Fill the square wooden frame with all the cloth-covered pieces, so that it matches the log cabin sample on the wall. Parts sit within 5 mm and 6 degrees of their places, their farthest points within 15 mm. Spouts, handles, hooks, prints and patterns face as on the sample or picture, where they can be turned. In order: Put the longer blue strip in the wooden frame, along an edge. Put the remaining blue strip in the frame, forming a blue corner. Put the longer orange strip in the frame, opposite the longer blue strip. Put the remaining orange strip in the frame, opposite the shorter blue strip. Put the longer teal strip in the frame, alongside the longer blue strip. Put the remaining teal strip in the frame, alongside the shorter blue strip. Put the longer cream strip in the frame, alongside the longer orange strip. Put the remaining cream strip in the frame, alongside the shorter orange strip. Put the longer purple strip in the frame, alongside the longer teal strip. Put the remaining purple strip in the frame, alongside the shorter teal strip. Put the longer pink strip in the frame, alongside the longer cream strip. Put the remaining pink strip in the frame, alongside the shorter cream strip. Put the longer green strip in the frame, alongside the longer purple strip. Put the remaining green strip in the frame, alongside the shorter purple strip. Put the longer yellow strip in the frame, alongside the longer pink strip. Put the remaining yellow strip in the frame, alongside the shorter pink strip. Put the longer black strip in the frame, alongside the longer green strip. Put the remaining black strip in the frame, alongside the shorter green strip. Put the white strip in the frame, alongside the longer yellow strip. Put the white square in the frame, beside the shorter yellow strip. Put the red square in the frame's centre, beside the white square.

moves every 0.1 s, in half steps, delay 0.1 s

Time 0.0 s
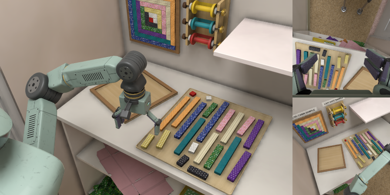C539 R482673424500600500408500538120e404647451

hold
B504500498
B514499493
B527498486
B541496478
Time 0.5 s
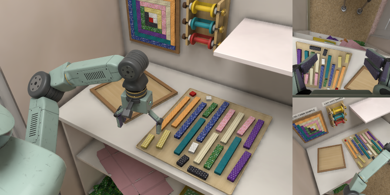C539 R486673427500600500408500540120e409647456

B551495473
B559494469
B564494467
B564494466
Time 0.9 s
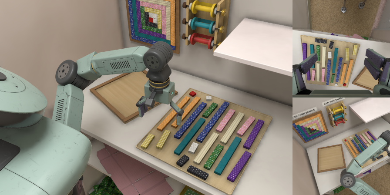C539 R508673439500600500412500548120e432647474

B560494468
B556494470
B546495476
B534497482
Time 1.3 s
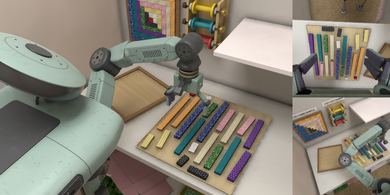C539 R532673450500600500417500556120e458647490

B520498489
B508499495
hold
hold
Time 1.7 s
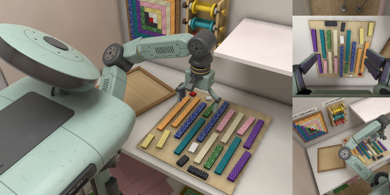C539 R535673450500600500418500557120e464647494

hold
hold
hold
hold
E503500
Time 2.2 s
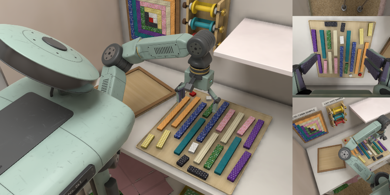C539 R534673450500600500418500557120e463647494

E521497
E549493
E575489
E584488
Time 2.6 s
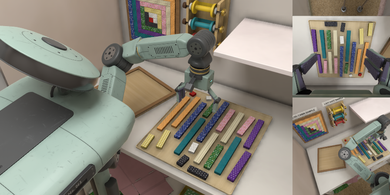C539 R535673450500600500418500557120e464647494

E570490
hold
hold
hold
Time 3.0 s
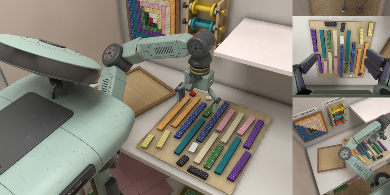C539 R535673450500600500418500557120e464647494

hold
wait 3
R500504500
R500516500e500516500
R500534500e500534500
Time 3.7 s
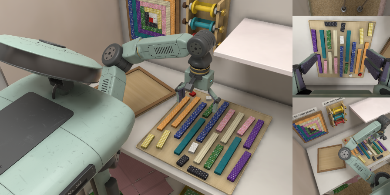C539 R535674450500600500418500557120e464649494

R500548500e500546500
R500550500e498548501
R500546500e500546500
R500538500e502542499
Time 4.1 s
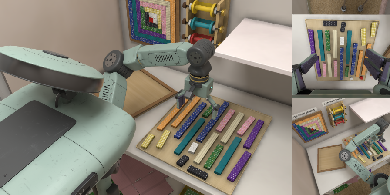C539 R535685450500600500418500557120e463658494

R500520500e501524497
R500504500
hold
hold
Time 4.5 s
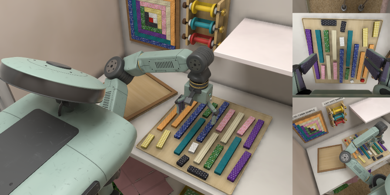C539 R535687450500600500418500557120e463661493

hold
R501522502500500500460
R505548507500500500460
R515580521500500500460
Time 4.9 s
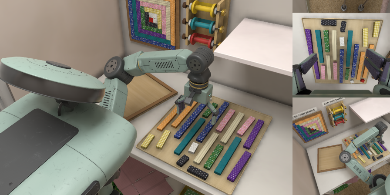C539 R535692451500600500418500557116e463664495

R524600535500502500460
R534606552500502500460e489536515
R544598567500502500460e490522510
R548578576502500499460e503524508
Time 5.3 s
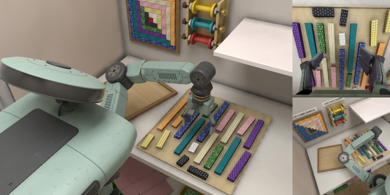C539 R542713461499600500419500558083e462672498

R550558575502500499460e515530507
R541534559502500499460
R528514541
R515502521
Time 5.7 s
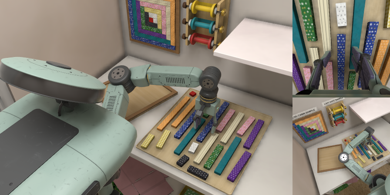C539 R550722474499600500419499558046e465677499

hold
hold
hold
hold
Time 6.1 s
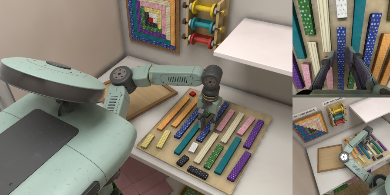C539 R551722475500600501419500558033e466677499

R500510500
R500520500
R498524501
R498520501
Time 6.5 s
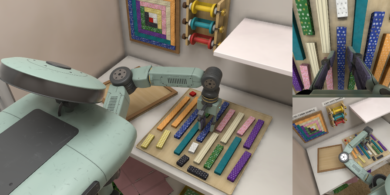C539 R551725475500600500419500558033e465679500

R500514500
hold
hold
R500498500499502498481
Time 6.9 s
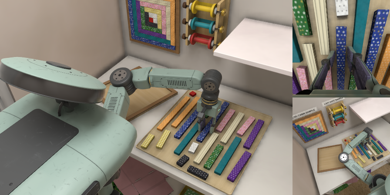C539 R551727475500600501419499558033e465679500

hold
R500500500500500500500
hold
hold
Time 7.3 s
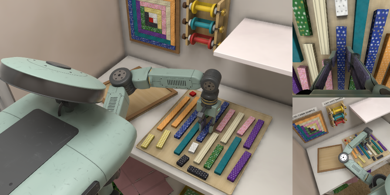C539 R551726475500600500419500559025e465680500

hold
hold
hold
R500476500
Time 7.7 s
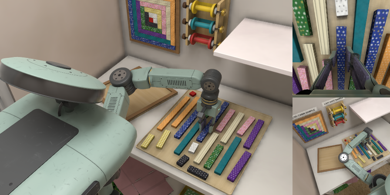C539 R551726475500600500419500559024e465680500

R497454502500498500500
R480458509500492500500
R456478518500484500500
R428492533498472501500
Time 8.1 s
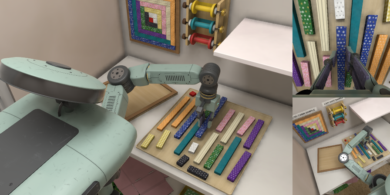C539 R546719477500600500416500554024e461676500

R403492546498462501500
R387494551498458501500
R379494554498454501500
R378496553498454501500
